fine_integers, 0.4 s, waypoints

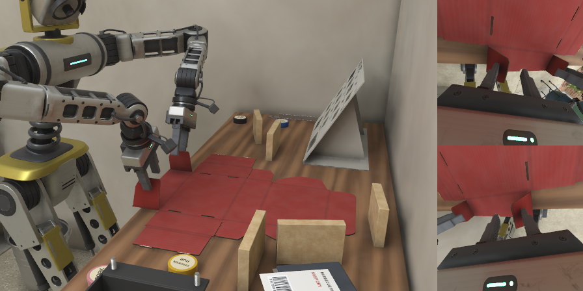R 384 -127 73, -2 41 -91, 5 -91 -41, 46. L 375 53 72, 3 -41 -91, 5 -91 41, 46. Base. Camera 869 -1007 515, -31 89 -34, 94 33 0
38372,-12737,7258,-27229,-694,92,4590,37517,5285,7242,27157,695,240,4620,0,0,0

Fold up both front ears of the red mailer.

38287,-9906,4467,-26980,-681,135,4576,37743,2416,4504,26936,679,277,4609,0,2,0
